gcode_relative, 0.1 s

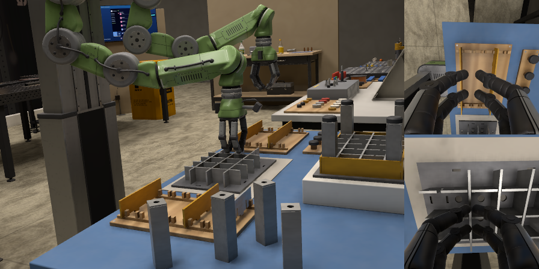R 472 0 64, 0 -3 -100, 1 -100 3, 1, tips 19 -8 146, 18 9 146, -18 9 146, -18 -8 146. L 425 425 195, 0 0 -100, 100 0 0, 10, tips 19 13 147, 18 -13 146, -18 -12 146, -18 13 147. Base. Camera 988 -1152 385, -46 86 -21, 89 46 -7

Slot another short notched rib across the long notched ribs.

T1 G91 G1 X8.1 Y-18.1 Z8.2 A0.0 B-0.1 C-3.4 S6.6
T1 M100 (middle) 0.0 1.5 0.6
T1 M100 (ring) 0.0 -1.7 0.2
T2 G91 G1 X0.0 Y0.0 Z0.0 A0.0 B0.0 C0.0 S9.9
